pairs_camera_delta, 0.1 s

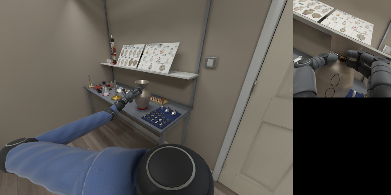R -76 -78 1014, 54 -56 63, 71 -11 -70, 21, tips 0 -23 158, 15 21 160, -15 21 160. Base. Head -72 22. Camera 1284, 0 -92 -38

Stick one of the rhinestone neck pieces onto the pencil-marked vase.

position x=+1 y=-3 z=+2 grip=+1 thumb thumb_x=+0 thumb_y=+0 thumb_z=+1 index index_x=+0 index_y=-1 index_z=-1 middle middle_x=+0 middle_y=+0 middle_z=+0 | base forward=+0 left=+0 turn_left=+0.0 | head pan=+0.1 tilt=+0.0
